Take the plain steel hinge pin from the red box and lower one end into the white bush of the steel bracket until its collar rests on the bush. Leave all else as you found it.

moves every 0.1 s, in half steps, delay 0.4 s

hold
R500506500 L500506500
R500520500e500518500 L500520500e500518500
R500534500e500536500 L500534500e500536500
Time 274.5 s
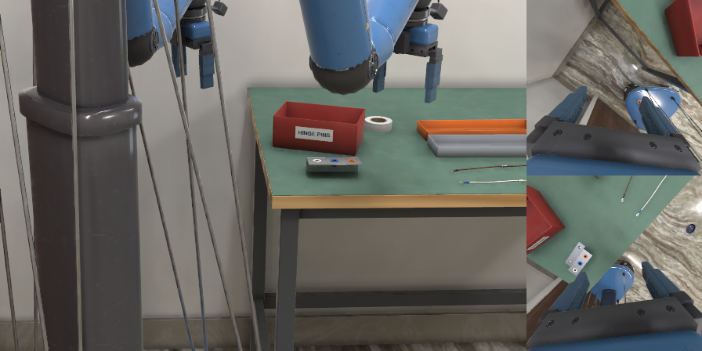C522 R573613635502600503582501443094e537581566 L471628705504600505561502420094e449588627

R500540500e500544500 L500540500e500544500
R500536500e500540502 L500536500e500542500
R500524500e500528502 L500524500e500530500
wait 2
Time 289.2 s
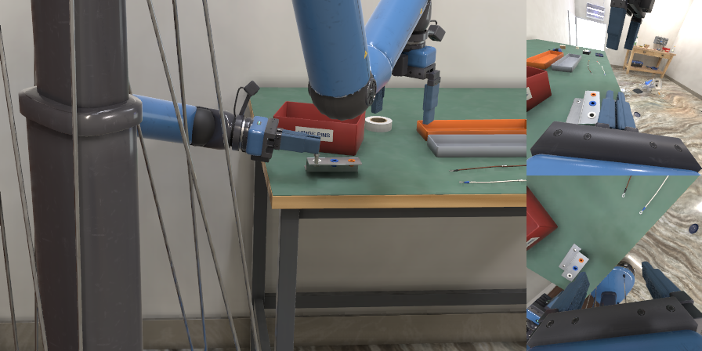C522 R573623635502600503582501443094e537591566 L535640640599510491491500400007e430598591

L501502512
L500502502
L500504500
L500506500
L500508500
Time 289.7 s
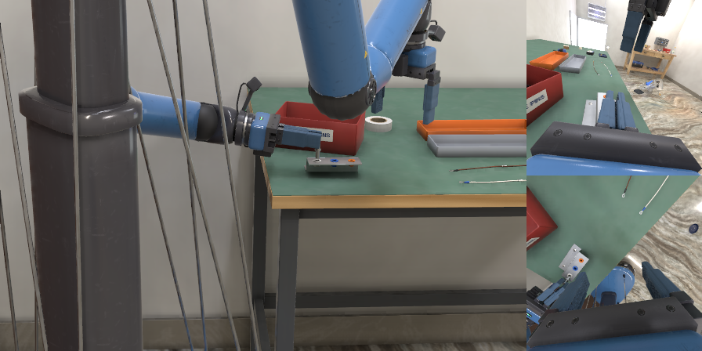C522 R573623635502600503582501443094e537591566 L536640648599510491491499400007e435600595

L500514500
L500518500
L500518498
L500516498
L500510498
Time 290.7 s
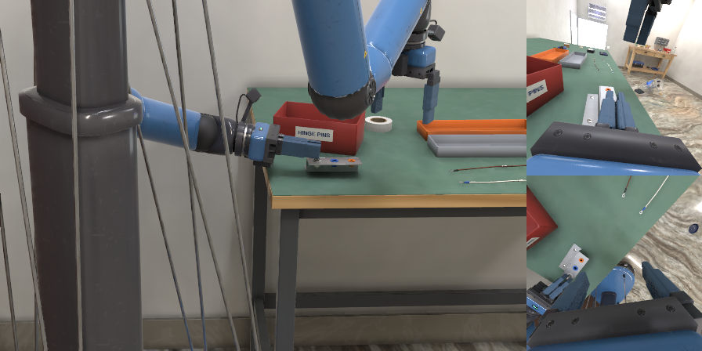C522 R572623635502600504582501443094e537591566 L536645649599510491491500400007e437600598

hold
L500498500
hold
L490494501
L476486502
L462476503
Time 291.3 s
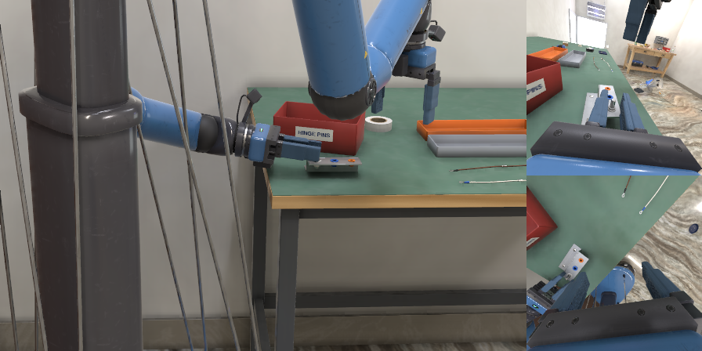C522 R573623635502600503582501443094e537591566 L537646648599510490490499401024e437600598

L450466504
L448466502
L456472503
L472482502
L488492501
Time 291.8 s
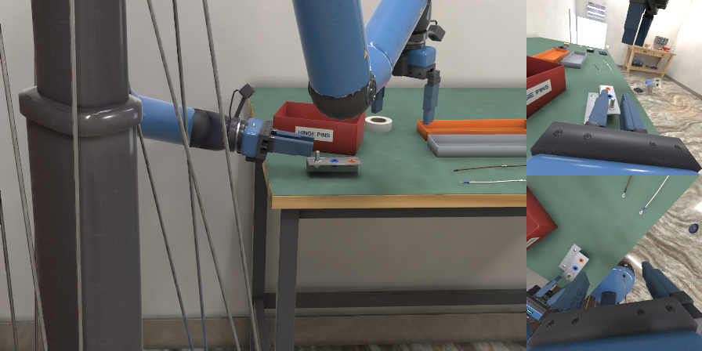C522 R573623635502600503582501443094e537591566 L532643649599511490490500401024e436600595

hold
hold
hold
hold
L500500500
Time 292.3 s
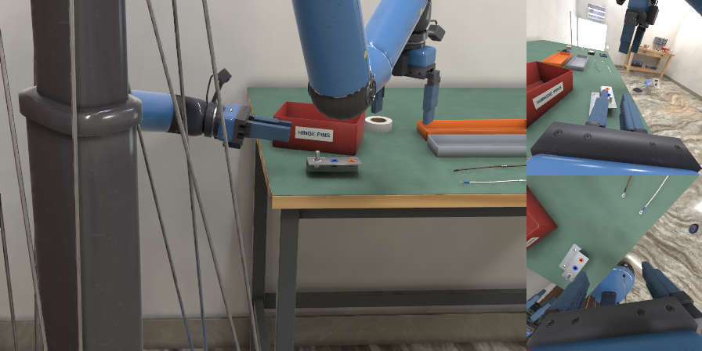C522 R573623635502600504582501443094e537591566 L522637650599511490490499401024e436598588

hold
L500500502
hold
hold
hold
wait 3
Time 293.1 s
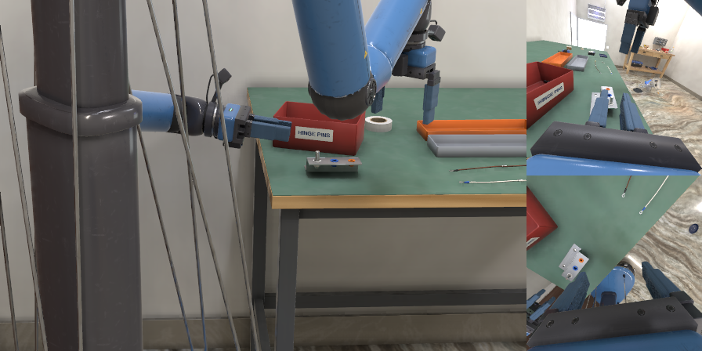C522 R573623635502600503582501443094e537591566 L522637650599510490490499401024e436598588

hold
hold
hold
hold
hold
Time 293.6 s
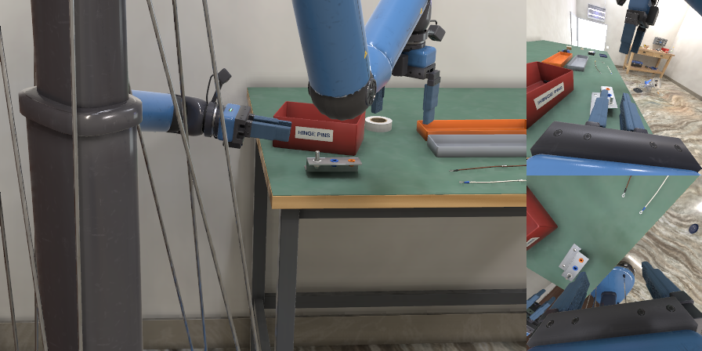C522 R573623635502600504582501443094e537591566 L522637650599510490490499401024e436598588

hold
hold
hold
hold
hold
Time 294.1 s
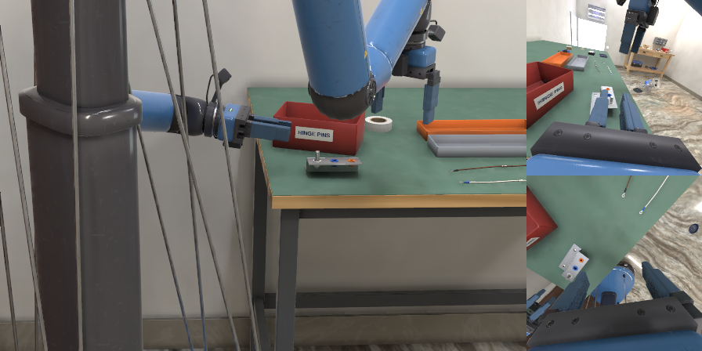C522 R573623635502600503582501443094e537591566 L522637650599510490490499401024e436598588

done
